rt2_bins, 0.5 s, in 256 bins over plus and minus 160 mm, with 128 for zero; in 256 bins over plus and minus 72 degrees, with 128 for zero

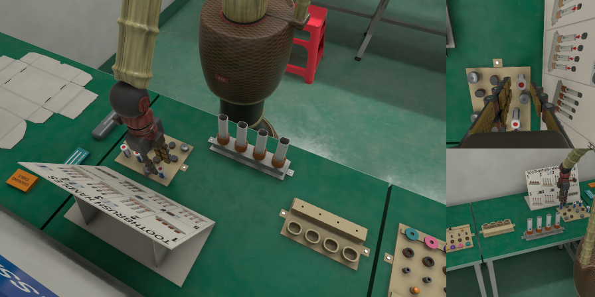R 649 42 91, 0 0 -100, 100 7 0, 37. Base. Camera 895 424 787, -47 -29 -84, -50 86 -2

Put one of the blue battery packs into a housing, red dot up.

0 129 129 110 128 128 128 196 128 128 128
